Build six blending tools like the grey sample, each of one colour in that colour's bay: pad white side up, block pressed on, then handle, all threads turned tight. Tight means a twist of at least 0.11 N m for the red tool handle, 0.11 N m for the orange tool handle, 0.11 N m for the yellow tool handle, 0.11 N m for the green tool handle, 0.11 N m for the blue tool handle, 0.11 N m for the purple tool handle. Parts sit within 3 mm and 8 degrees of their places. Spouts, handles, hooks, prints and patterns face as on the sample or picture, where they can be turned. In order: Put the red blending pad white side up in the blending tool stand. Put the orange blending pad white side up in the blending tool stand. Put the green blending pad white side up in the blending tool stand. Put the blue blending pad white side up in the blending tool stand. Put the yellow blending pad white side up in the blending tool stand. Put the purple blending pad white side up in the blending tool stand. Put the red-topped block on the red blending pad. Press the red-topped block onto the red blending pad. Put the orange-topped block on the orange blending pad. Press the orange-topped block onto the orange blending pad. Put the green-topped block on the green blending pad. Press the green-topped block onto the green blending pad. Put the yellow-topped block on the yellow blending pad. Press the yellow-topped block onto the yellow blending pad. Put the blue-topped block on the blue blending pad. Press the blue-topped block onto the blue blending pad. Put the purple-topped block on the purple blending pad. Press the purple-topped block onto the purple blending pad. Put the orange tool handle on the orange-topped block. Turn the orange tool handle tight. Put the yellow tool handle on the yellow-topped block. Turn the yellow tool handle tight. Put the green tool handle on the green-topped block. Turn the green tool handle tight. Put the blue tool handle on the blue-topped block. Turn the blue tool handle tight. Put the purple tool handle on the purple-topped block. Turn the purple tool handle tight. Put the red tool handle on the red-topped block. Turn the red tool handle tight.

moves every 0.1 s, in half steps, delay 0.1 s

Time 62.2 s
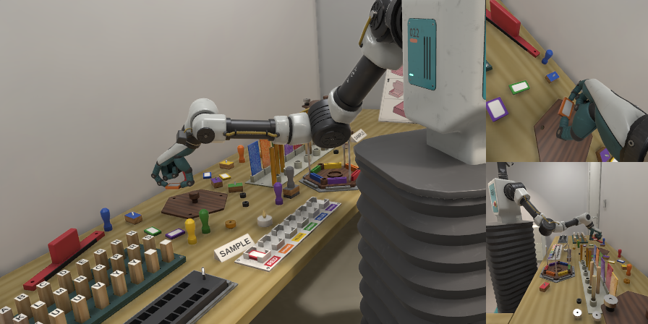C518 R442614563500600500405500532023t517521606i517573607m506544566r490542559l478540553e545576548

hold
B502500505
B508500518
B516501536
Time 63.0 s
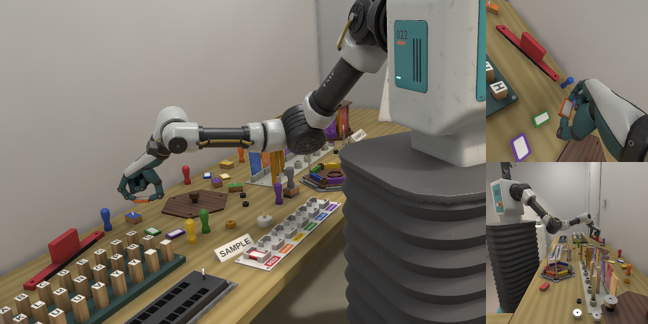C518 R416614535500600500401500516023t516521607i517572607m506544566r490542559l478540553e518576535

B518501541
B509500522
hold
hold
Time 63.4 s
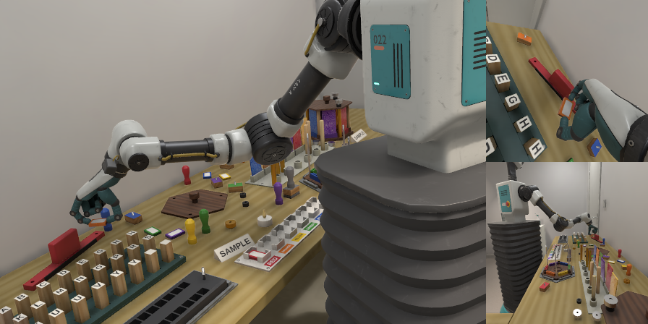C518 R403614515501600500400500506023t516521607i517572607m506544566r490542559l478540553e507575530

R504496501
hold
hold
hold
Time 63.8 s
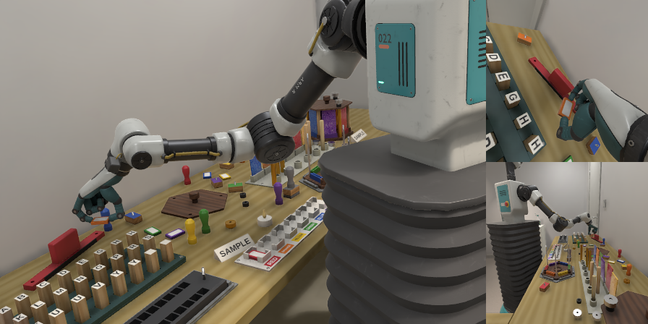C518 R404614517500600500400500506023t516521607i517572607m506544566r490542559l478540553e507576529

hold
hold
R506498502500498500500
R519508519500486500500
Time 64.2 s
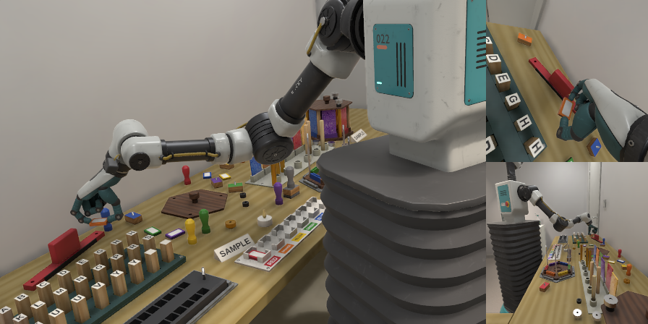C518 R404614517500600500400500506023t516521607i517572607m506544566r490542559l478540553e507575529

R531522537500474500500
R535546540500470500500
R530564534499474502500
R519562519499484502500
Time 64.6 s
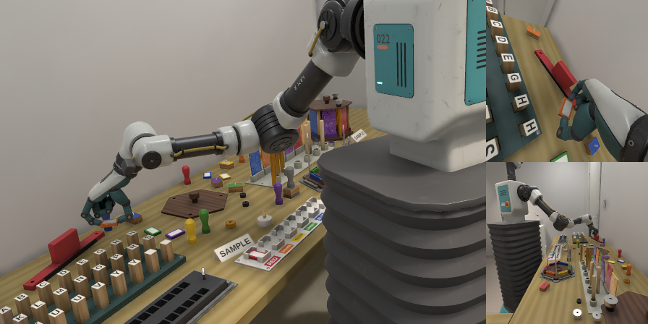C518 R409622523500600500401500489023t516521607i517572607m506544566r490542559l478540553e513572540

R507544505
R501524496
R501508498
R501500498
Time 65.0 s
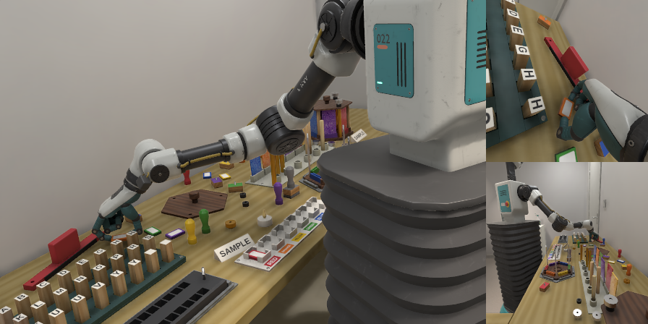C518 R410631525500600500401500484023t516521607i517572607m506544566r490542559l478540553e514574538

hold
R503498499
hold
hold
hold
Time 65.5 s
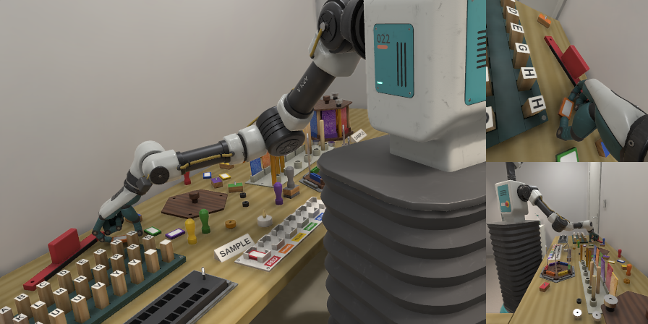C518 R410631525500600500401500485023t516521607i517572607m506544566r490542559l478540553e514574538

hold
hold
R501496496
hold
R501496496
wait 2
R503502499
R503510499
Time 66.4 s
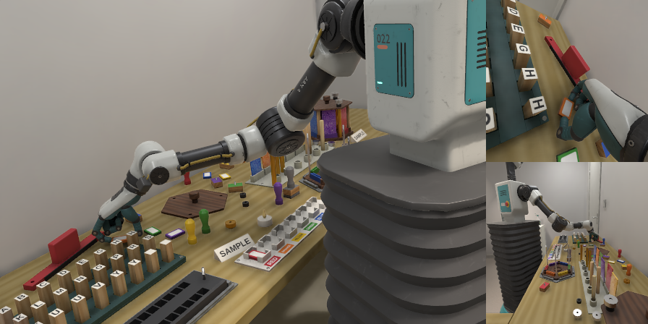C518 R410631525500600500401500485023t516521607i517572607m506544566r490542559l478540553e514574537

R501512498
R501508498
R501504498
hold
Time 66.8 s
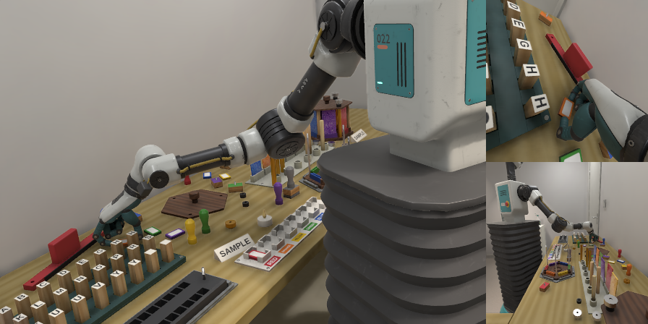C518 R410634525500600500401500485023t516521607i517572607m506544566r490542559l478540553e514575536

R503498499
hold
hold
R503496499500502500500t501503500i500498500
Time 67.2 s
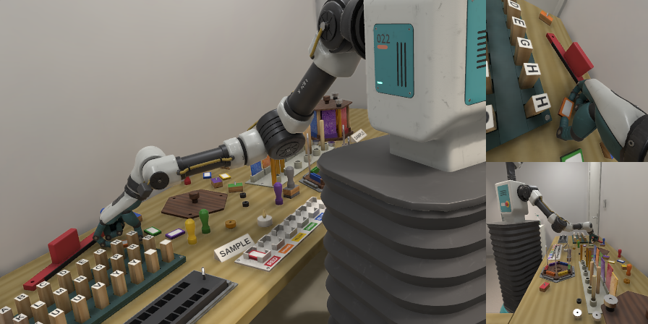C518 R410634525500600500401500485023t516521607i517572607m506544566r490542559l478540553e514576536

R503496499500504500500t500501500i500499500
R501494498t500499500i500501500
R501488498t498497500i500503500
R501478498t498495501i500505500
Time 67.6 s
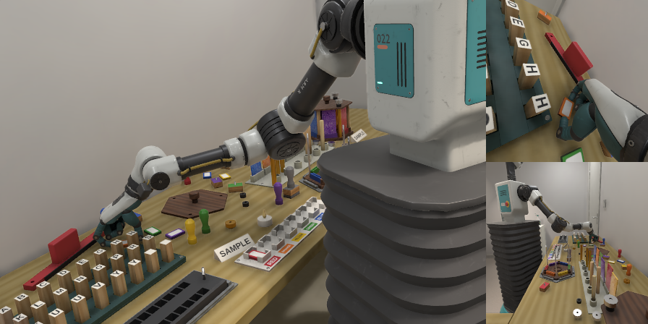C518 R410634525500600500401500486024t517520607i517574608m506544566r490542559l478540553e514575536

R503470499
R503468499t500498500i499503500m500499503r500500502l500500502
R503468499t501499500m500499505l500500503
R503480499m500500506l500500503
